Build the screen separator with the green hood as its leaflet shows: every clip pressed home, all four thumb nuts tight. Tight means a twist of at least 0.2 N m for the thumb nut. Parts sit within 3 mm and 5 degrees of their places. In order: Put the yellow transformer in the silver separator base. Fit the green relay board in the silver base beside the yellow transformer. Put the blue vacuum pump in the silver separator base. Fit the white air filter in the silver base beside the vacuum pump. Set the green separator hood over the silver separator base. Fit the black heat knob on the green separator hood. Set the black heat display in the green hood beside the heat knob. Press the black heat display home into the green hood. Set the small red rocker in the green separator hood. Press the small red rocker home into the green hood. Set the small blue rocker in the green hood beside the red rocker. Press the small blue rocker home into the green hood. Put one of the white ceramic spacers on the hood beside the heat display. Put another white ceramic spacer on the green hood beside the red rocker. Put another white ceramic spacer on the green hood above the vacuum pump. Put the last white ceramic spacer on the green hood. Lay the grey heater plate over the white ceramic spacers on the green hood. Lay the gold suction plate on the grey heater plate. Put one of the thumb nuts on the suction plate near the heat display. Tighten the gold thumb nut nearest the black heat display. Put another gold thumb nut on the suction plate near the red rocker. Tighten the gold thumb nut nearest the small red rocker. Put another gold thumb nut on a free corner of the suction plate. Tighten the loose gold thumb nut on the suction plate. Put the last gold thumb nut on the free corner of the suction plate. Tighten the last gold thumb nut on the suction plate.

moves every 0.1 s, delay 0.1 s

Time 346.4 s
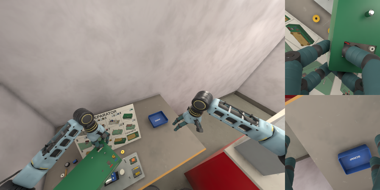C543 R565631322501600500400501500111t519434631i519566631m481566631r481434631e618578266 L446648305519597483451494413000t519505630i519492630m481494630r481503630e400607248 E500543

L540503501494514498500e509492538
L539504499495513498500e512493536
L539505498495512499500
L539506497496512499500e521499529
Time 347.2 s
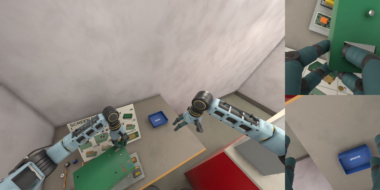C543 R565631321501600500400501500111t519434631i519566631m481566631r481434631e618578265 L472652305515594470427490432000t519505630i519492630m481494630r481503630e409605268 E500543

L537505498497512499500
L538505497497512500500
L532504497497510500500
L520502497
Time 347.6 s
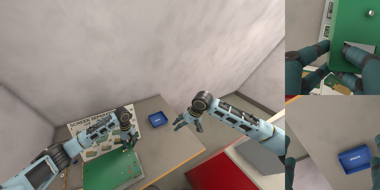C543 R565631321501600500400501500111t519434631i519566631m481566631r481434631e617578265 L484655304511593466419489443000t519505630i519492630m481494630r481503630e419607273 E500543

hold
L502499498
hold
hold
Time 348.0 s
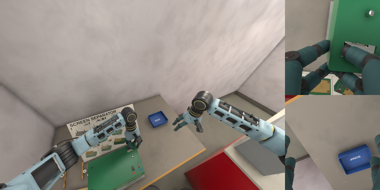C543 R565631321500600500400500500111t519434631i519566631m481566631r481434631e617578265 L489655304510593464416489448000t519505630i519492630m481494630r481503630e424607275 E500543

L499498499498500502500
hold
L499498499498500503500
hold
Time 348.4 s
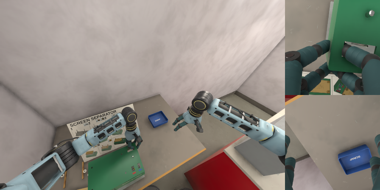C543 R565631321500600500400500500111t519434631i519566631m481566631r481434631e617578265 L489655304510593464416488448000t519505630i519492630m481494630r481503630e424607275 E500543

hold
hold
hold
L499505499499499502500
L499511499
